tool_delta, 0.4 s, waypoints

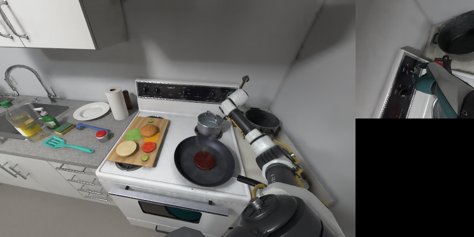R 301 384 754, -43 24 87, 83 49 27, 0, tips 33 78 94, 28 110 122, 5 40 64, -10 37 59, -22 38 54. Base. Head -33 37. Camera 619, 0 61 79, 100 0 0

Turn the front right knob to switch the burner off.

R508516524500500500500t500500500i500500500m500500500r500500500l500499500 B500500500
